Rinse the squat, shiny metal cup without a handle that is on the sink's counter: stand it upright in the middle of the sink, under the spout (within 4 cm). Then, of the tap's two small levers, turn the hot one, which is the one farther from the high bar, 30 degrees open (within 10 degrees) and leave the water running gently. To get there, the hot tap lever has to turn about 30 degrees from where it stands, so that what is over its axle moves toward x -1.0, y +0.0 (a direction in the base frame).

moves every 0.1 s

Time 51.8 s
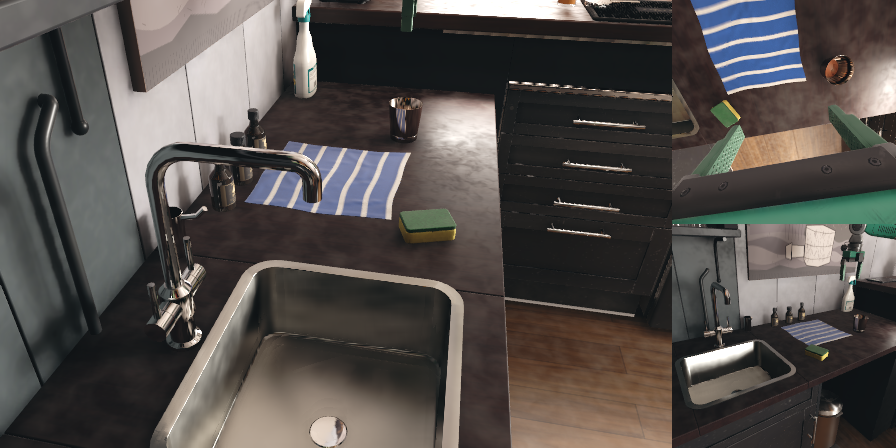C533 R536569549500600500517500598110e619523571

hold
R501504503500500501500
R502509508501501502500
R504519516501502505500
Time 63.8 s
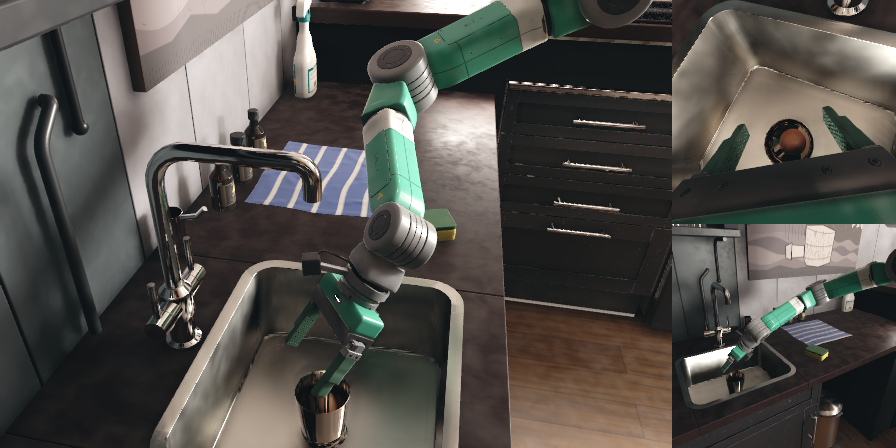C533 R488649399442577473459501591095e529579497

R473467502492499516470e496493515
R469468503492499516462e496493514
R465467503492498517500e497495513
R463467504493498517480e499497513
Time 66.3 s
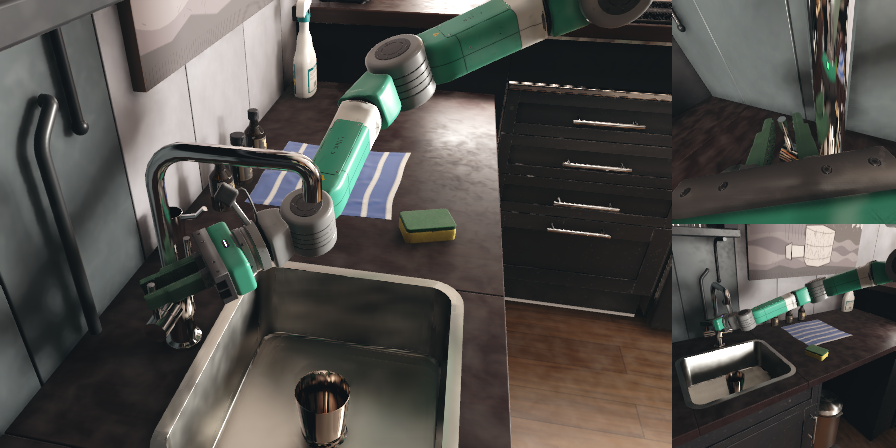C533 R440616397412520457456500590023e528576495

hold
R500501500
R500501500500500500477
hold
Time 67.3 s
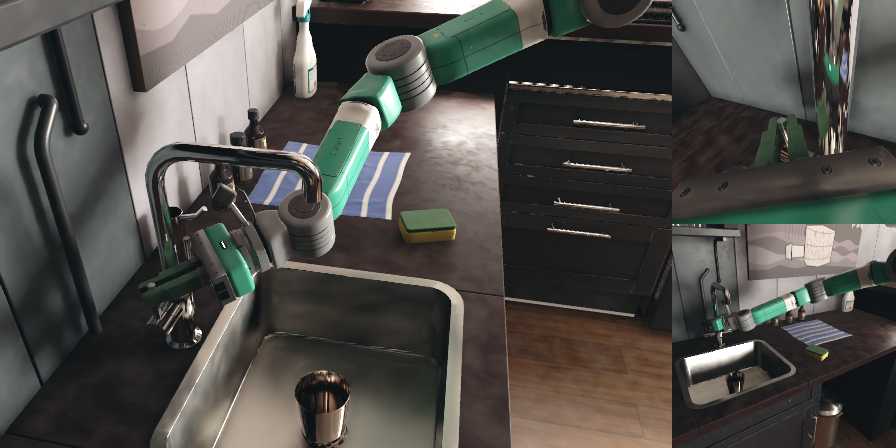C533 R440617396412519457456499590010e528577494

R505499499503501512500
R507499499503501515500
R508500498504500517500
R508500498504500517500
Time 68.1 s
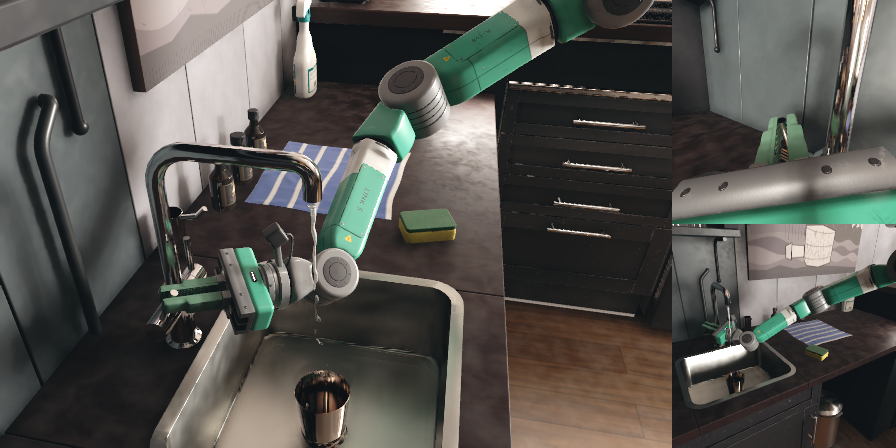C533 R446617395412481457463472589010e534585486

R502501500502501504500
hold
R500500500
hold
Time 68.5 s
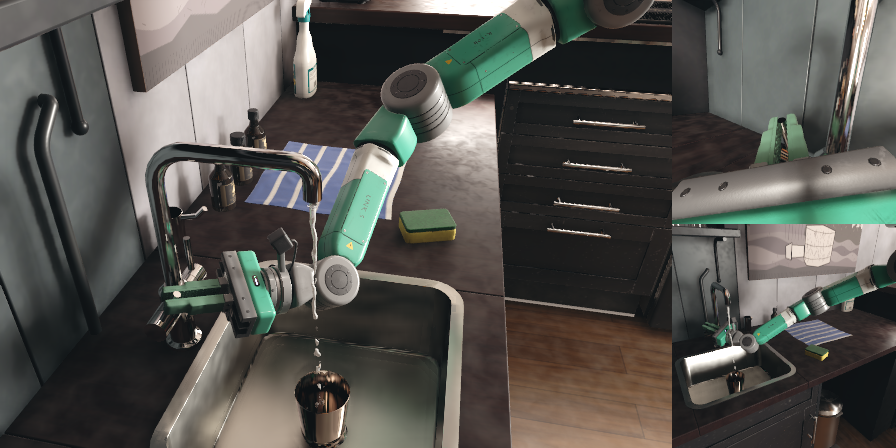C533 R446617395412478457464470588010e534586485

hold
hold
hold
R500500500501500500513
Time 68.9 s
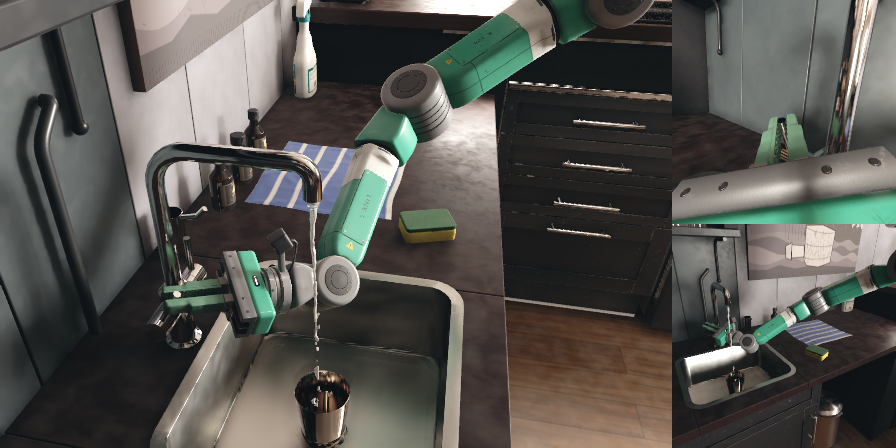C533 R446617395412478457464470588010e534586485

hold
hold
hold
hold
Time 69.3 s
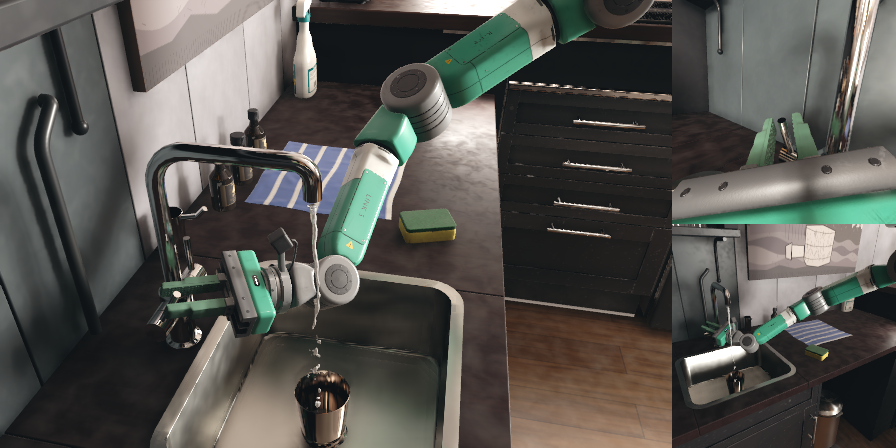C533 R446617395412478457464469588023e534586485

R503501501500499500500
R507502503500498500500
R512502508500495500500
R517501513500492500500
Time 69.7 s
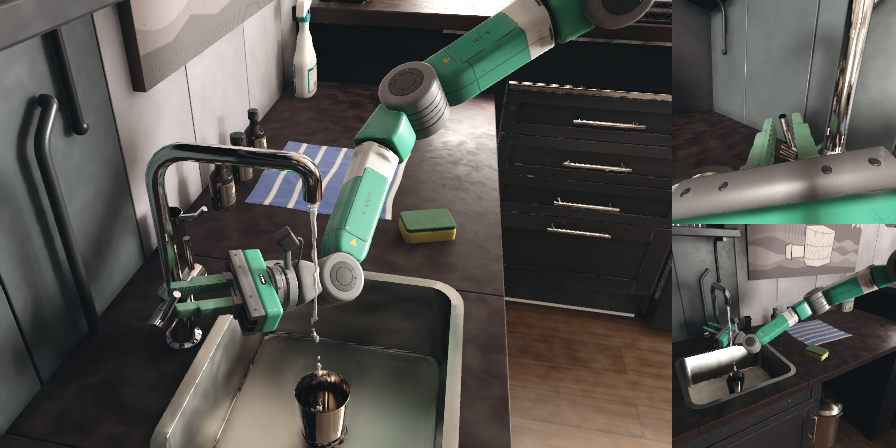C533 R450618396414479454461469587023e533586490

R519500520500492500500
R519498525500494500500
R517496527500496500500e496493538
R517495527
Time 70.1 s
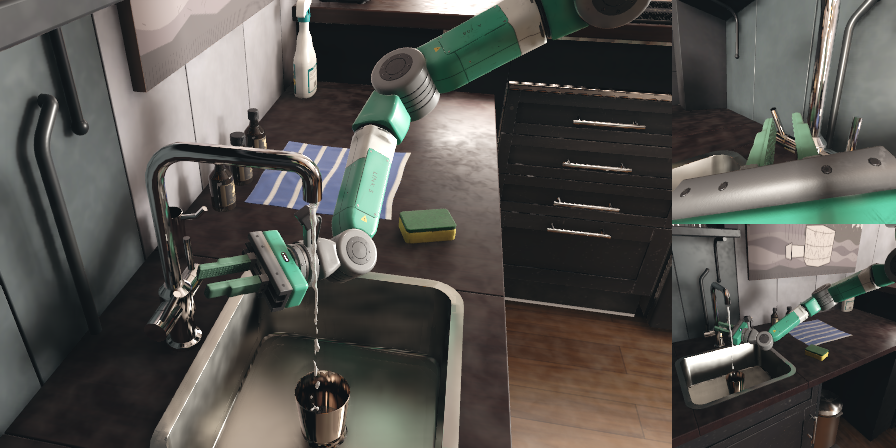C533 R458617406418479446453469583023e531585508

R515495526
R515496524
R511497518
R507498512
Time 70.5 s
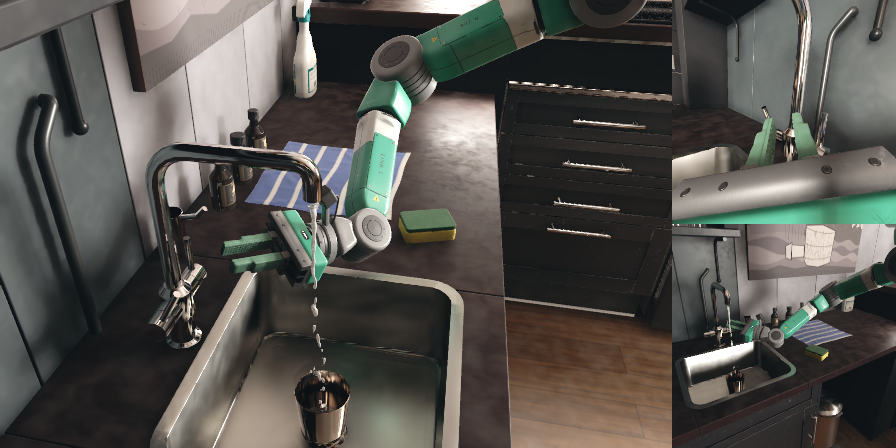C533 R464615416419480446453469583023e532584520

hold
R501500502
hold
hold
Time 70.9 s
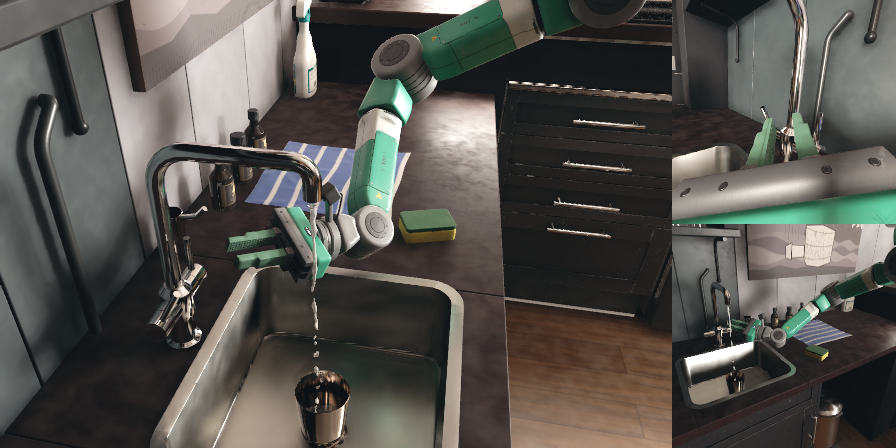C533 R465615418419479446453469583023e533584522

hold
hold
hold
hold
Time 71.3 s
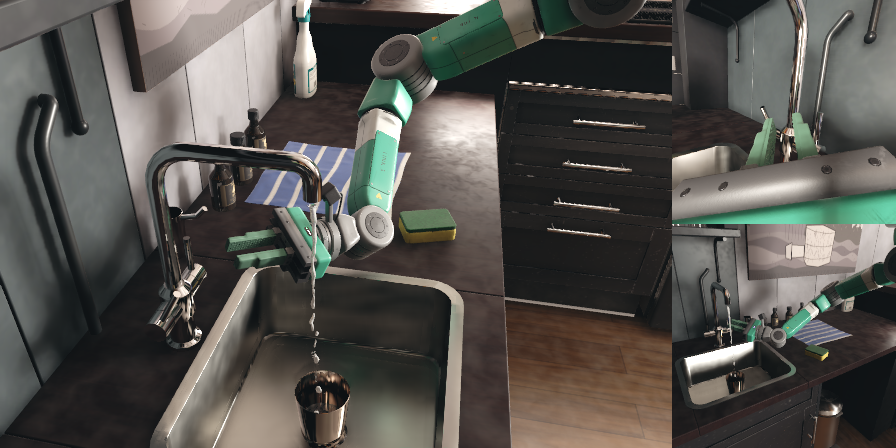C533 R465615418419479446453469583023e533584522

hold
hold
hold
hold
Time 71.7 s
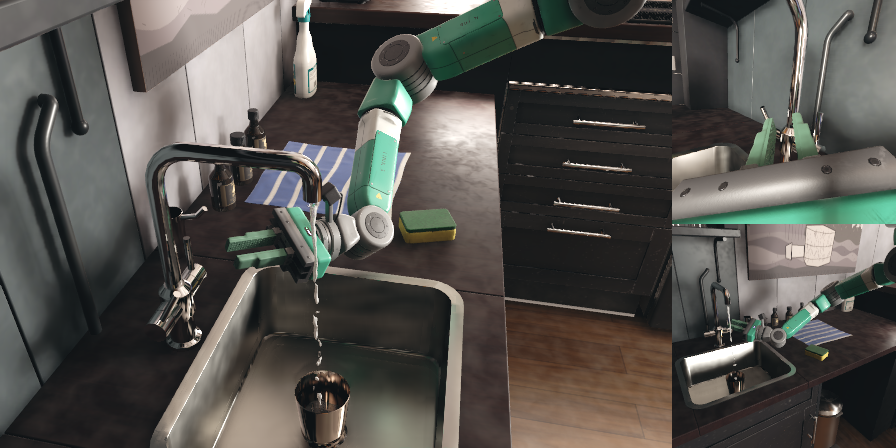C533 R465615418419479446453469583023e533584522

hold
hold
hold
hold
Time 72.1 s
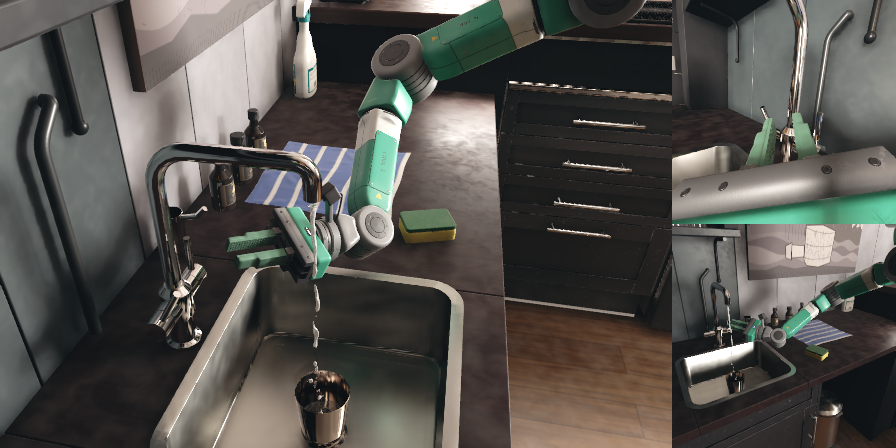C533 R465615418419479446453469583023e533584522

hold
hold
hold
hold
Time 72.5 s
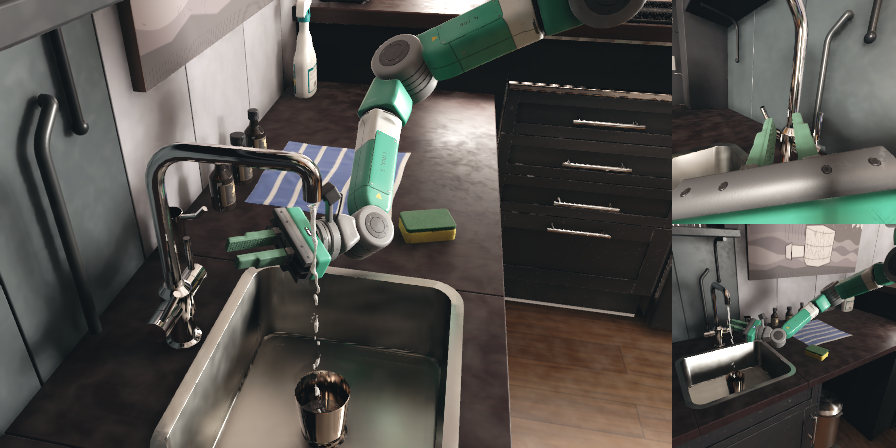C533 R465615418419479446453469583023e533584522

hold
hold
hold
hold
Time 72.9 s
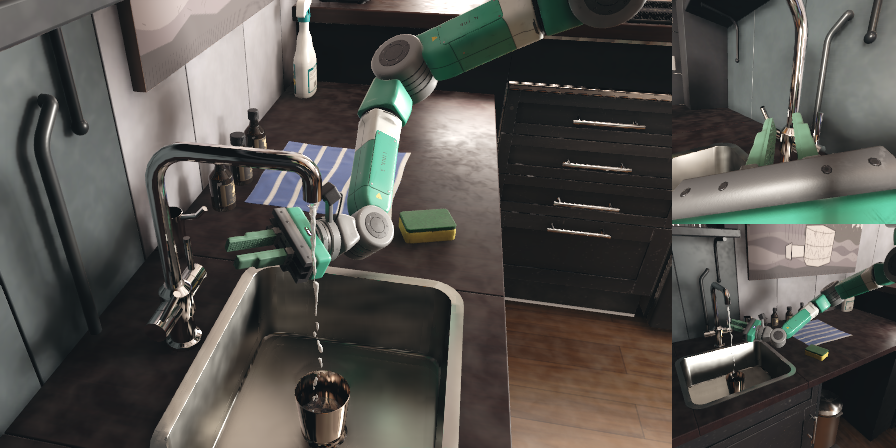C533 R465615418419479446453469583023e533584522

hold
hold
hold
hold
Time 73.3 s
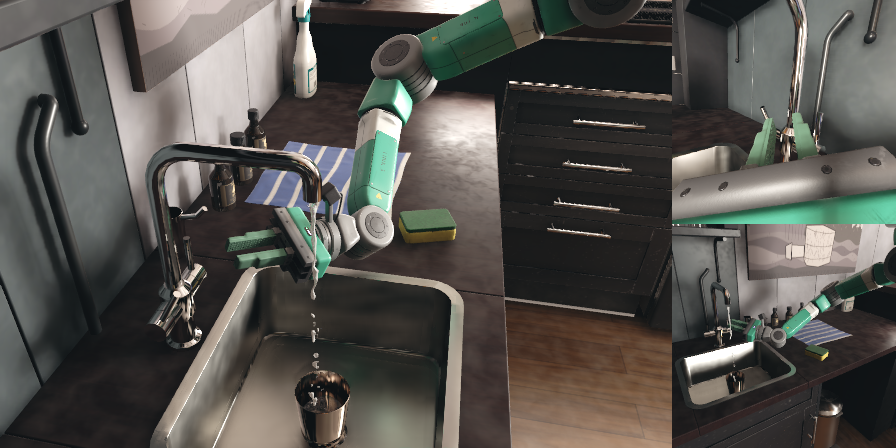C533 R465615418419479446453469583023e533584522

done
